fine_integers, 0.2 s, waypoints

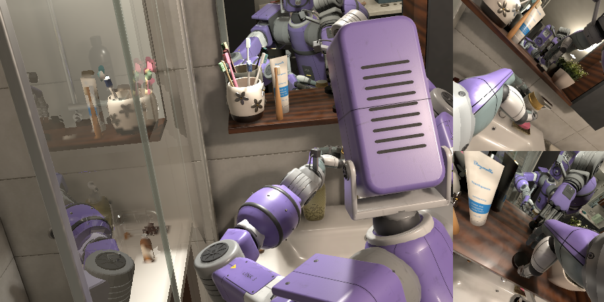R 553 -505 424, 0 2 -100, 71 -71 -1, 53, tips 15 13 125, 21 80 126, 4 81 126, -12 81 122. L 434 -371 316, -37 -91 -18, -93 38 0, 35, tips 15 -21 124, 21 -71 125, 4 -72 125, -12 -65 122. Camera -292 635 938, 69 -58 -42, -68 -72 -12
55338,-50519,42411,-28877,-12005,-107,5252,1470,1279,12473,2143,7993,12558,388,8068,12574,-1245,8100,12178,43361,-37061,31605,10208,-15162,8559,3531,1471,-2130,12396,2065,-7110,12549,409,-7212,12534,-1231,-6526,12157

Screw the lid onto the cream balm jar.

55420,-50782,42407,-29016,-11983,-95,5269,1464,1302,12472,2144,8037,12558,391,8151,12567,-1243,8113,12180,43311,-37058,31634,10201,-15167,8557,2036,1911,-5870,10981,2006,-4760,11826,396,-5877,12108,-1234,-6542,12161
